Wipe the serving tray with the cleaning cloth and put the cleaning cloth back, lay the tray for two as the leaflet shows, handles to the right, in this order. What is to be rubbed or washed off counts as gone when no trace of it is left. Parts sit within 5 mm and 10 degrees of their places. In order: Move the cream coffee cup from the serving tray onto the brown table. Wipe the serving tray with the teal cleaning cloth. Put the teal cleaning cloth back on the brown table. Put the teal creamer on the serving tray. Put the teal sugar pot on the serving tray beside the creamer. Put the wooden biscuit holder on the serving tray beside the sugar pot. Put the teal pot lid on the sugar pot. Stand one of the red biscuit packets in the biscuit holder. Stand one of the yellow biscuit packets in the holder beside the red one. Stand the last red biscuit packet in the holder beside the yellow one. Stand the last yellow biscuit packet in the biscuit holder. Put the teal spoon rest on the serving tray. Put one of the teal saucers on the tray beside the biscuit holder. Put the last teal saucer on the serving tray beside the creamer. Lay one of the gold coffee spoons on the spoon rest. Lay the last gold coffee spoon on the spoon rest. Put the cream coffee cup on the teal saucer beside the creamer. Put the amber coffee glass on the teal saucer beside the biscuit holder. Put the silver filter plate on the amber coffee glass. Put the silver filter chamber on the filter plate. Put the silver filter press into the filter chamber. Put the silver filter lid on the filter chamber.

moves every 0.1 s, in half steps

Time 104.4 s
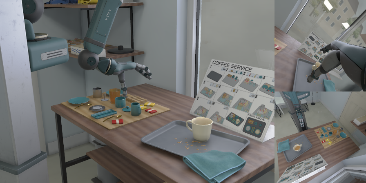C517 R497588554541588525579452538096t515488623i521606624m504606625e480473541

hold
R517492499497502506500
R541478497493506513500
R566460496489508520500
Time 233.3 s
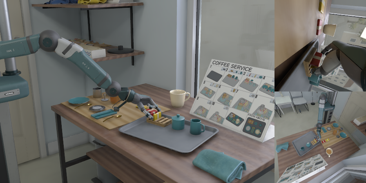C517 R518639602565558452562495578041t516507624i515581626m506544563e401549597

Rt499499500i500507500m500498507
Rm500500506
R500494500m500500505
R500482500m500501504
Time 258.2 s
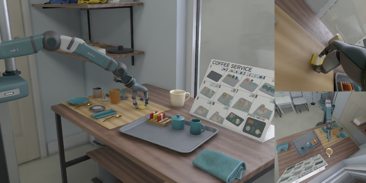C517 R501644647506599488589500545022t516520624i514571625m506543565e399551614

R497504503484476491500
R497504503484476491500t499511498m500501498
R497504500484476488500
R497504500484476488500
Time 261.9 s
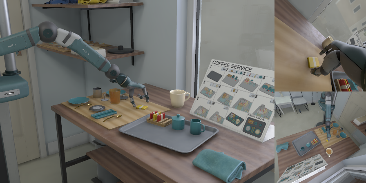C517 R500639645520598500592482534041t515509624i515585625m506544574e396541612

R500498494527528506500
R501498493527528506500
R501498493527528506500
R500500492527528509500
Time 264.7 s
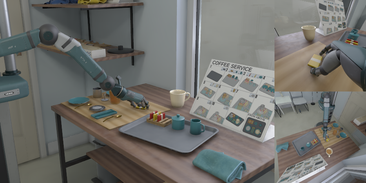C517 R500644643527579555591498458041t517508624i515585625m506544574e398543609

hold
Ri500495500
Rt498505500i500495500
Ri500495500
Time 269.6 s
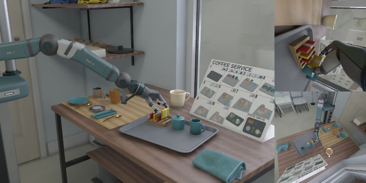C517 R527632594559562448564503577033t516513624i514577625m506545563e403553594

R499508499499500499500
R500502500
R500504500
R500502500500500500500
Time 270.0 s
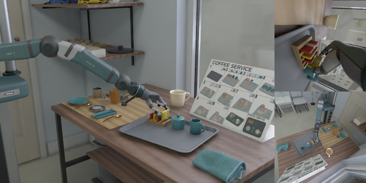C517 R527634594560561448564503577033t516513624i514577625m506545563e403554594

hold
hold
R497502500
R497504500499498499500
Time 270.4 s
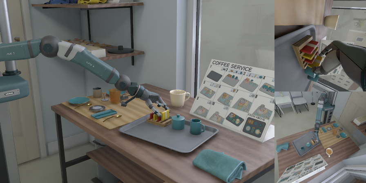C517 R527634594560561448564503577033t516513624i514577625m506545563e403554594

R500508500
R500514500
R500520500
R499522499
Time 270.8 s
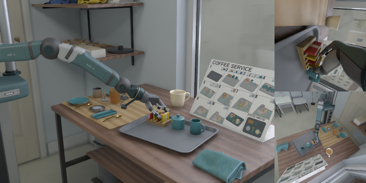C517 R527637594560560448564504577033t516513624i514577625m506545563e403556594

R499514499
R500506500500500500500
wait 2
Rt500509499i501491499
Rt500503500i500497500
Rt500499500i500501500
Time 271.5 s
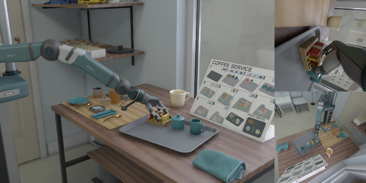C517 R527639594560560448564504577033t516513624i514577625m506545563e403558594

Rt500497500i500503500
Rt500495500i500505500
Rt499491500i500510500m500499505
Rt499495500i500508500m500498507
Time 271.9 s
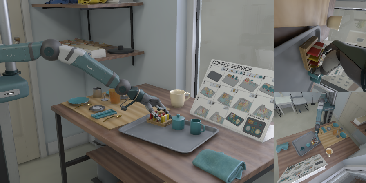C517 R527639594560560448564504577041t516507625i514583626m506544564e403558594

Rt499498500i501504500m500498508
R499498499t500501500m500500506
R499488499t500501500m500501504
R497476500m500501503
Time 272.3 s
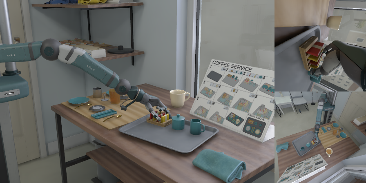C517 R527638594560560448564504577045t516506625i515587626m506543572e403557594

R490468505507504501500
R479466508517508502500t500498500i500503500
R468470511526514502500
R461478513530516503500
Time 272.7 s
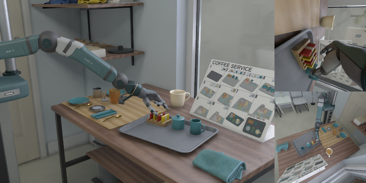C517 R524632595558565450567498575046t515505625i515589626m506544574e401548594

R457486514533518503500
R455490516534518504500
R455492516534520504500
R457494514534520504500
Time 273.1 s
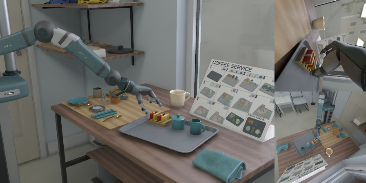C517 R514630600549578461577481561048t515504625i515590626m506544574e398537595

R455496513534520504500
R455498513534518504500
R455498513533518503500
R455500513533518503500
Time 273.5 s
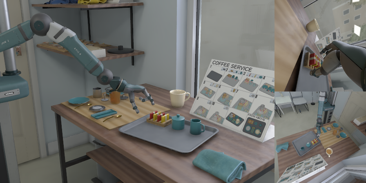C517 R505629603544586473584471546048t515504625i515590626m506544574e395530595

R455498513534520504500
R455500513533520506500
R455500513533520506500
R455500513534520504500
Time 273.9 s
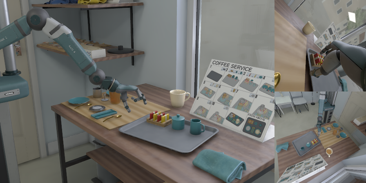C517 R496630606539592489590465526048t515504625i515590626m506544574e392524596

R454500514534520504500
R454498514531518505500
R454500514531518505500
R454500514534518504500
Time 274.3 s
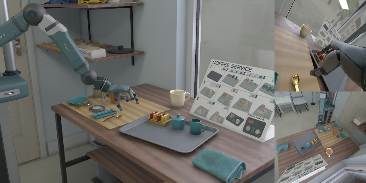C517 R485629610536593509593464502048t515504625i515590626m506544574e388519596

R454502514534520504500
R454500514533518506500
R454502514533518506500
R454500514533518506500
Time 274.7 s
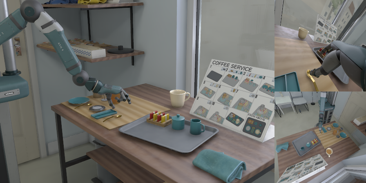C517 R475630614535590526593469481048t515504625i515590626m506544574e386516597

R454502514533520506500
R452502516534520507500
R452504516536518506500
R452508516533518506500
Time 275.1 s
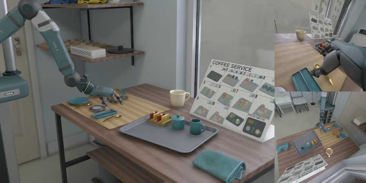C517 R465630617536583543590480462048t515504625i515590626m506544574e384513598

R451514514533518506500
R452520516533518506500
R455530516530516506500
R462538514524512506500
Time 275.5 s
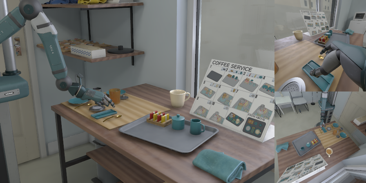C517 R456633621539573556585495448048t515504625i515590626m506544574e384515600

R476532508516508504500
R489520503
R499510501
R501506501500500500500
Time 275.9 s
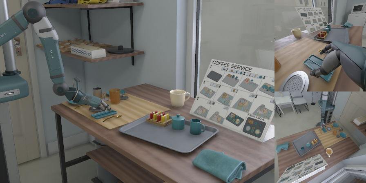C517 R453638622540569560583500444048t515504625i515590626m506544574e387518601

R500502500
hold
hold
hold
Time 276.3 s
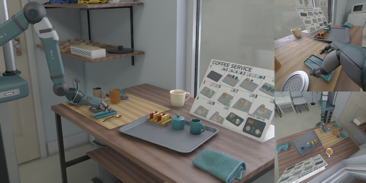C517 R453638622540569560583500444048t515504625i515590626m506544574e387519601

R501514501501500499500
R501526501
R503530500503502500500
R501524499
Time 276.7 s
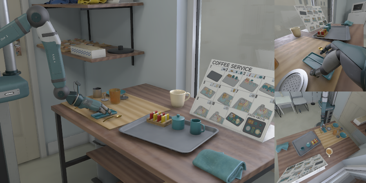C517 R453643622541568561583500444048t515504625i515590626m506544574e390523602

R500514500
R500506500
hold
Rt499504500i500496500
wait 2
Rt499504500i499496500
Rt499504500i499496500
Rt499504500
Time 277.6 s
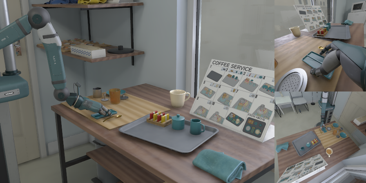C517 R453644622541568561583500444043t516507625i515587626m506544574e391524602

Rt499504500i500496500
Ri500496500
Rt499499500i500496500
Rt499501500i500498500
Rt499506500i500494500m500500498
Rt499511499i500489499m500500497
Rt499512499m500500497
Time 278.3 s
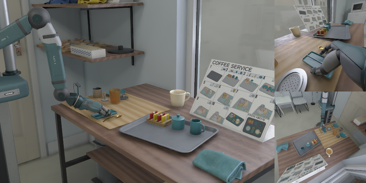C517 R453644622541568561583500444039t516510625i516584626m506544573e391524602

Rt500512499i501488499m500500497
Rt500513499i501487499m500500497
Rm500500497
Rm500500497
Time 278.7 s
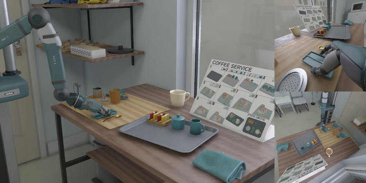C517 R453644622541568561583500444038t516511624i516583625m506544568e391524602

R499498499
R500476492i500487499m500500497
R501452479500504500500
R504442452500510500500m500500497
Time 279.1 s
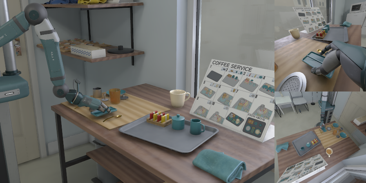C517 R453638619543568560581500442038t515511624i515583625m506544565e388520601

R503450426500516500500
R507466408500520500500
R505482401500520500500m500501499
R506492396499522499500
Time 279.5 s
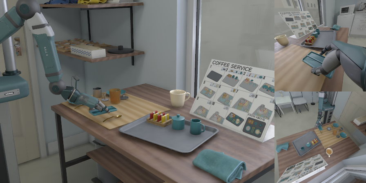C517 R455632603549568554574500433038t515511624i515583625m506544564e384513592

R505498395499522499500
R505500398500522500500
R504500402500520500500
R504500419500516500500
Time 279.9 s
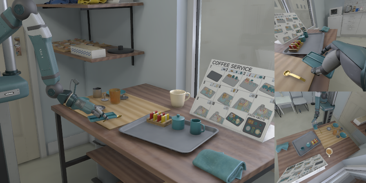C517 R456632580558568545562500421038t515511624i515583625m506545563e384513582

R504500440500512500500
R502500466
hold
hold
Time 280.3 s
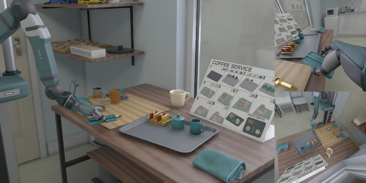C517 R457632575559568543558500419038t515511624i515583625m506545563e383514578

hold
R499498499500500500500
hold
B502500503
B506500513
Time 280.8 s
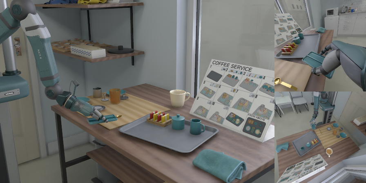C517 R457632575559568543559500419038t515511624i515583625m506545563e383514578

B512500527
R501502501 B519501541
B525501553
R501500501 B530502563
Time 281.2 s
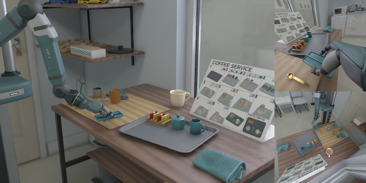C517 R463632585554568549567500426038t515511624i515583625m506545563e390514580

B534502571
B536502576
R500500500 B537503578
R499500501 B537503578
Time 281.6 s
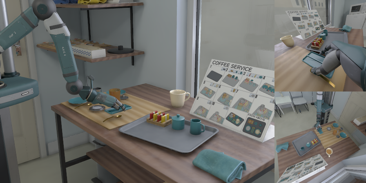C517 R473632610541568561583500444038t515511624i515583625m506545563e402514587

B536502573
B532502565
B527502559
B522501549
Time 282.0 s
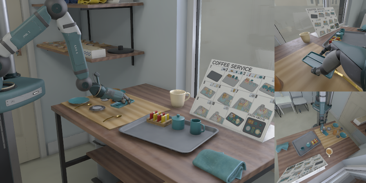C517 R477632631529568568592500461038t515511624i515583625m506545563e412514595

R499498499 B517501533
B510501519
R500498497
hold
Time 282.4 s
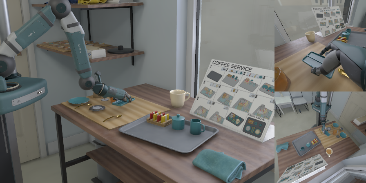C517 R478632636526568569594500465038t515511624i515583625m506545563e415514598

hold
R501500499
hold
hold
R509478484500504500500
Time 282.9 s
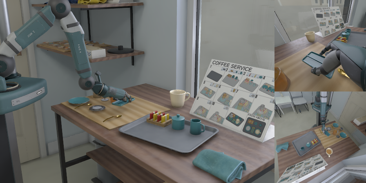C517 R478632636526568569594500465038t515511624i515583625m506545563e415514598

R523458464500508500500
R537458436499514501500
R550472418497518500500
R556486407497520500500
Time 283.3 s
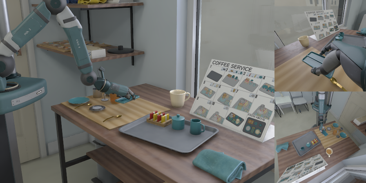C517 R485625624531569565590500457038t515511624i515583625m506545563e413508591

R559494405497520500500
R559498402497520503500
R559498402497520503500
R560498400497520500500
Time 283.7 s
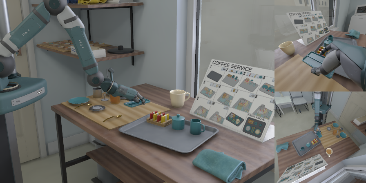C517 R496624607538570560584501446038t515511624i515583625m506545563e416509582

R559500399497520500500
R557500400497518500500
R559498399496518502500
R557498400497516503500
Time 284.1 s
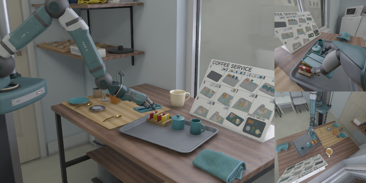C517 R508624587546571553576500435038t515511624i515583625m506545563e419512573

R557500400499516501500
R552500409497514500500
R544500421499512501500
R528498447499508501500
